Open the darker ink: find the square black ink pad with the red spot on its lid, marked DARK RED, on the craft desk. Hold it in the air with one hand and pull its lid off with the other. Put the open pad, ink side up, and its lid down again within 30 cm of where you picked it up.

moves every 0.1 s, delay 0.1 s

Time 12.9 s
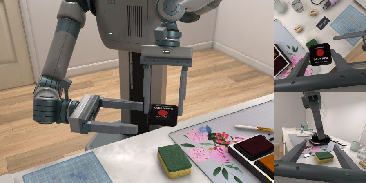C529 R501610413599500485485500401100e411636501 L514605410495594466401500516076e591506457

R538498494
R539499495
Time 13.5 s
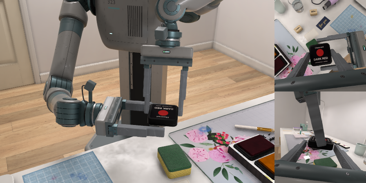C529 R518610411599500485485500401100e422634497 L514605410495594466401500516076e591506457

hold
hold
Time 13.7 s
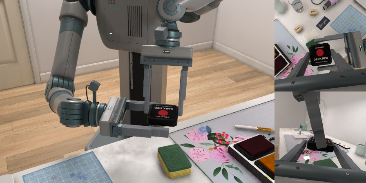C529 R519610410599500485485500401100e422634496 L514605410495594466401500516076e591506457

hold
R500499501500500500460
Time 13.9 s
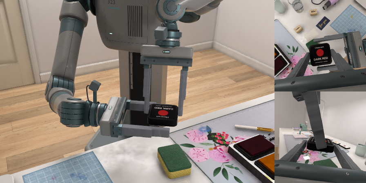C529 R519610410599500485485500401100e422634496 L514605410495594466401500516076e591506457

R500499501500500500460
R499499501500500500460
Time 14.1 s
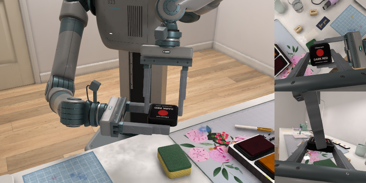C529 R520610410599500485485500401076e422634496 L514605410495594466401500515076e591506457

R499499501500501500490
R499499501500501500490
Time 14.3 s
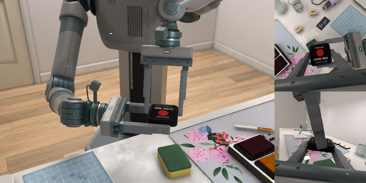C529 R520610410599500485485500401076e422634496 L514605410495594466401500516076e591506457

R499499501500500500490
hold
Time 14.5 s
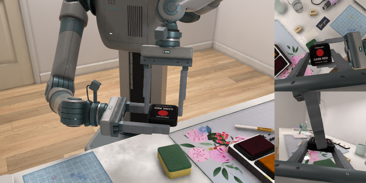C529 R520610410599500484484500401076e422634497 L514605410495594466401500516076e591506457

hold
hold
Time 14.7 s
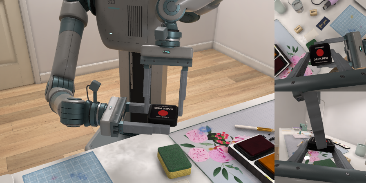C529 R520610410599500485485500401076e422634496 L514605410495594466401500516076e591506457

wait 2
L499494502
L499488502
L499482502
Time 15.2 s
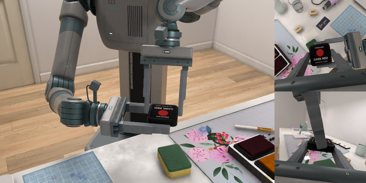C529 R520610410599500484484500401076e422634496 L514604410495594466401500516076e591506457

L500478502
L500478501
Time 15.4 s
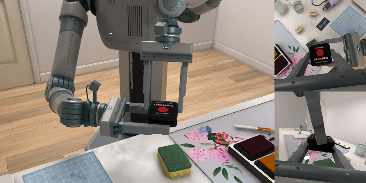C529 R519610410599500484484500401076e422634496 L514600411495594466401500516076e592504459

L500479501
L499485501
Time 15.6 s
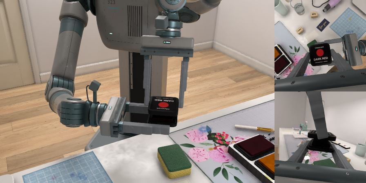C529 R519610410599500484484500401076e422634496 L514597410495594466401500516076e592503460

hold
hold
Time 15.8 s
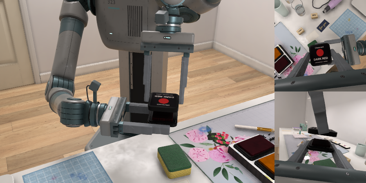C529 R519610410599500484484500401076e422634496 L514595411495594466401500516076e592502461

hold
hold
L508502507500498500500
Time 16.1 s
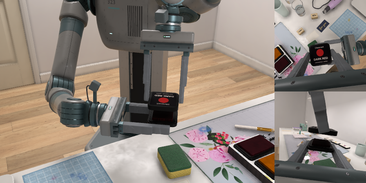C529 R519610410599500484484500401076e422634496 L514595410495594466401500516076e592502461

L519504514500495500500
L533508523500490500500
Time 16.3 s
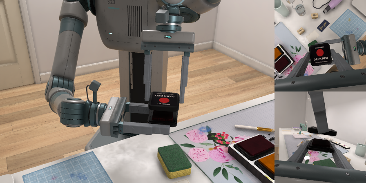C529 R519610410599500485485500401076e422634496 L516596412496594466401500514076e594502462

L544511530500487500500e534511516
L550517535500485500500e539516518
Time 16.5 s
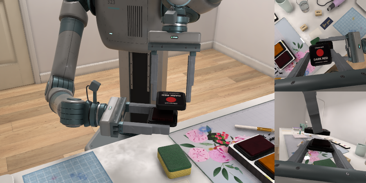C529 R519610410599500485485500401076e422634496 L523598416498594466400500507076e600503465

L552522536501485500500e540521518
L548531534501486499500e535524513
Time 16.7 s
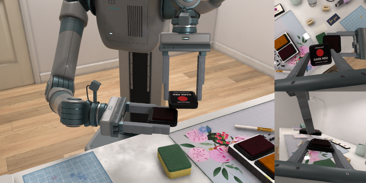C529 R520610410599500485485500401076e422634496 L534602423501594466400499496076e608507468

L541540529501487499500
L529551522500491499500
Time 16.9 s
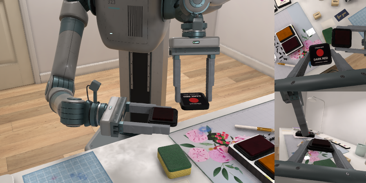C529 R520610410599500485485500401076e422634496 L540607427503594466400500490076e613511470

L518556514500494499500
L509556508
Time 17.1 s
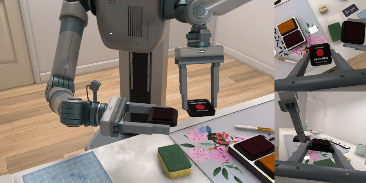C529 R519610410599500484484500401076e422634496 L544617429505594466401500486076e615516468

L503551504
L500543502
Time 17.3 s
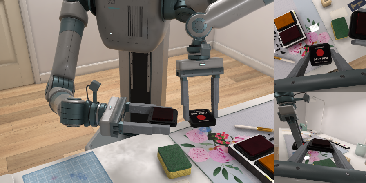C529 R519610410599500484484500401076e422634496 L545626430506594467401501485076e613520464

L499535502
L499526502500500501500
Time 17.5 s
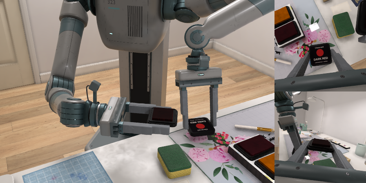C529 R519610410599500484484500401076e422634496 L545633430506594467401501485076e612524460

L499518501
L500510501
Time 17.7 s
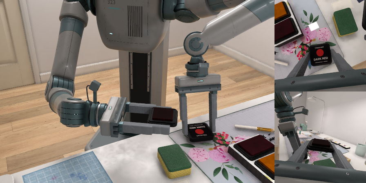C529 R520610410599500485485500401076e422634496 L544637430505594467401500485076e611526459

hold
hold
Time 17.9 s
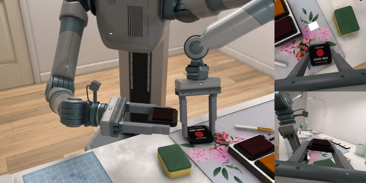C529 R520610410599500485485500401076e422634496 L545638430505594467401500485076e611527459

hold
L500499501
hold
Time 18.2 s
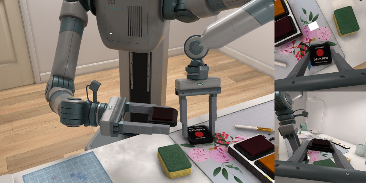C529 R519610410599500484484500401076e422634496 L545638430505594467401500485076e611527459

hold
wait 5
L499499501500500500516
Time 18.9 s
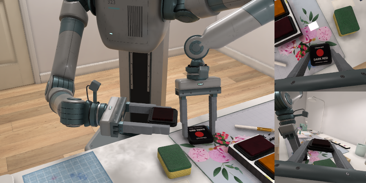C529 R519610410599500485485500401076e422634496 L545638430505594467401500485076e612527459

hold
hold
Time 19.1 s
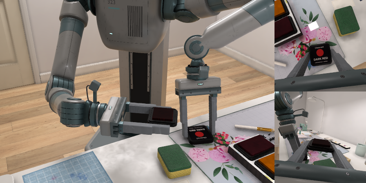C529 R519610410599500485485500401076e422634496 L545638430505594467401500485092e612527459

hold
hold
L500493501
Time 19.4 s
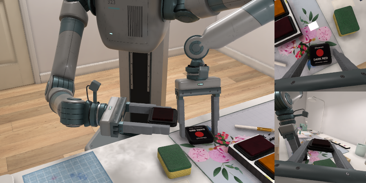C529 R519610410599500485485500401076e422634496 L544638430505594467401500485092e611527459

L500484501
L500469501
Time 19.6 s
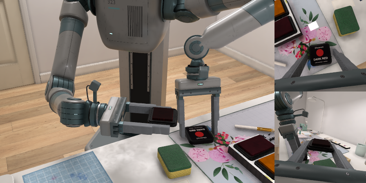C529 R519610410599500485485500401076e422634496 L545637430505594467401500485092e612526460

L499454501
L499443501
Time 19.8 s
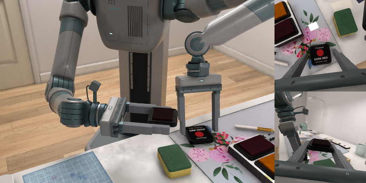C529 R519610410599500485485500401076e422634496 L545632430505594467401500485092e614523463

L498437501
L494435497500501499500
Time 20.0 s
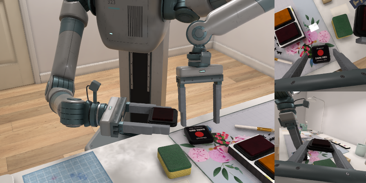C529 R519610410599500485485500401076e422634496 L545622430505594467401500485092e616518468

L487436493500503499504
L477444485500507499500
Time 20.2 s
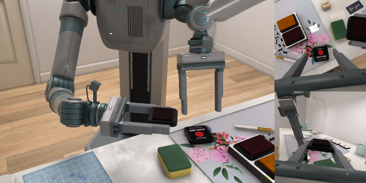C529 R520610410599500485485500401076e422634496 L544611429505594466401500485092e615512471

L466454478500510500500
L456468471500513500500
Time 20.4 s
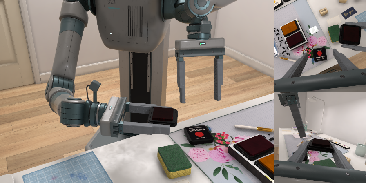C529 R519610410599500484484500401076e422634496 L538600426503594466400500491092e612506472

L449481467500514500500
L446493465499515500500e455493469
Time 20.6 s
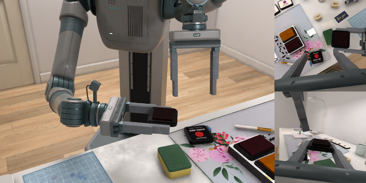C529 R520610410599500484484500401076e422634496 L530596420501594467400500499096e605503469

L447502466499515500500
L457512473499513501500
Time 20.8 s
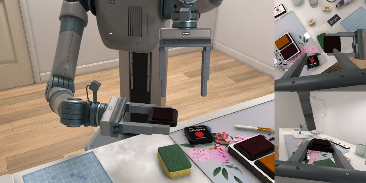C529 R519610410599500484484500401076e422634496 L523596416499594467400501506096e597502464

L472523482
L486527492499504501500
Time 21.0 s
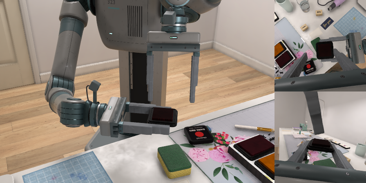C529 R519610410599500484484500401076e422634496 L516598411496594467401501513096e592503460

L495526498
L498518501
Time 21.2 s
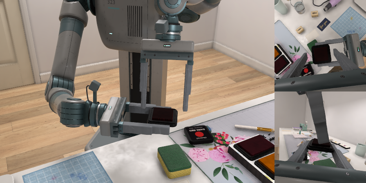C529 R519610410599500484484500401076e422634496 L514603410495594467401500515096e590505457

hold
hold
